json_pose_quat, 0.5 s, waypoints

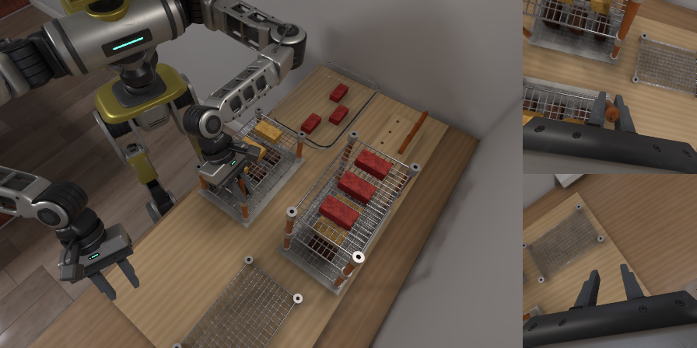R 566 -256 187, 50 -4 -87, -8 -100 0, 36. L 522 55 178, 41 13 -90, 31 -95 0, 15. Base. Camera 840 -101 828, -44 28 -85, 56 83 -1
{"right": {"position": [0.566, -0.256, 0.187], "rotation": [0.009, 0.965, -0.037, 0.259], "gripper": 0.036}, "left": {"position": [0.522, 0.055, 0.178], "rotation": [0.032, -0.963, -0.154, -0.217], "gripper": 0.015}, "base": [0.000, 0.000, 0.000]}

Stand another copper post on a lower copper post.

{"right": {"position": [0.566, -0.255, 0.187], "rotation": [0.010, 0.965, -0.034, 0.261]}, "left": {"position": [0.522, 0.055, 0.177], "rotation": [0.035, -0.964, -0.153, -0.213], "gripper": 0.036}, "base": [0.000, 0.000, -0.001]}
